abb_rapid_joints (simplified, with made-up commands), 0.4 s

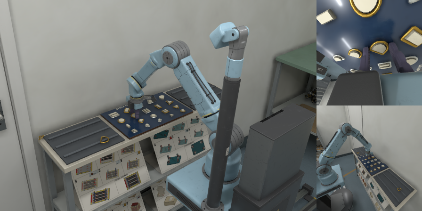R joints -11 39 -4 100 -9 47 -89, 580 74 867, 0 0 -100, 99 -14 0, 42. Torso joints 478. Base. Camera -662 1002 1847, 65 -56 -51, -64 -77 3
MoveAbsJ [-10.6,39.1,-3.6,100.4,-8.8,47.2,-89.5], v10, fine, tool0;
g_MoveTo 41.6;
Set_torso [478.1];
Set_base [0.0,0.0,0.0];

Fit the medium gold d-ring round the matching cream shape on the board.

MoveAbsJ [-10.5,39.3,-3.5,100.4,-8.9,46.8,-89.3], v10, fine, tool0;
g_MoveTo 30.7;
